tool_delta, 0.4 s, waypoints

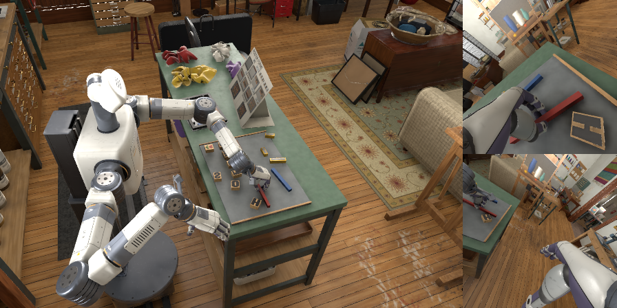R -48 979 633, 0 100 0, 100 0 7, 96, tips 15 -12 123, 21 106 124, 4 106 125, -13 107 122, -28 104 102. L 170 1222 1025, 0 100 0, -94 0 -33, 8, tips 15 -35 124, 24 -58 125, 6 -58 125, -10 -40 60, -21 -39 54. Base. Camera 1249, 2 70 71, 100 -3 0

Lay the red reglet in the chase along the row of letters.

L480503458500500500492t502484495i498507497m499508496r500499498l500499498
